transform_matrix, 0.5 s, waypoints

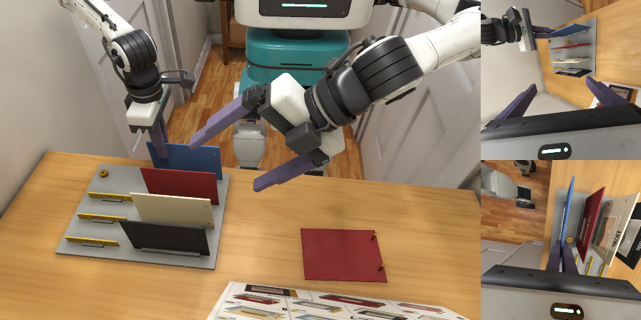R 401 -308 119, 0 0 -100, 100 -3 0, 6. L 568 -125 285, 0 -72 -70, 0 70 -72, 128. Base. Camera 902 -75 686, -65 -7 -76, -8 100 -2
right matrix: 0.027 1.000 0.001 0.401 1.000 -0.027 0.001 -0.308 0.001 0.001 -1.000 0.119; gripper: 0.006
left matrix: -1.000 -0.003 0.000 0.568 -0.002 0.695 -0.719 -0.125 0.002 -0.719 -0.695 0.285; gripper: 0.128
base: 0.000 0.000 0.000

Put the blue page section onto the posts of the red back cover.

right matrix: 0.247 0.966 -0.078 0.413 0.966 -0.239 0.099 -0.298 0.077 -0.100 -0.992 0.234; gripper: 0.000
left matrix: -1.000 -0.004 0.001 0.568 -0.003 0.695 -0.719 -0.137 0.002 -0.719 -0.695 0.274
